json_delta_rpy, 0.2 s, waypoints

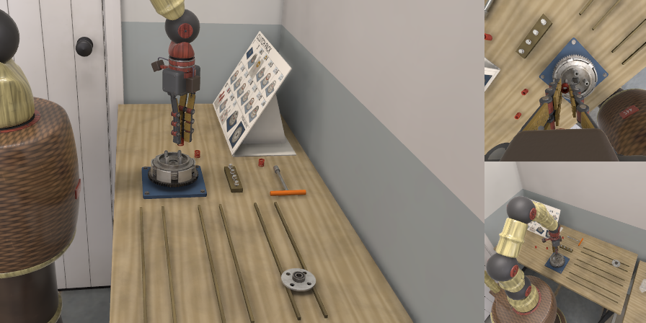R 450 86 950, 0 0 -100, -62 -78 0, 15. Base. Camera 469 -1273 1544, 10 89 -44, 100 -8 6

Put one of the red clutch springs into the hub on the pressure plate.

{"arm": {"position": {"x": -2.8, "y": -1.3, "z": -8.8}, "rotation": {"roll": 0.0, "pitch": -0.1, "yaw": -0.7}, "grip": 0.08}, "base": {"forward": 0.0, "left": -0.1, "turn_left": 0.0}}
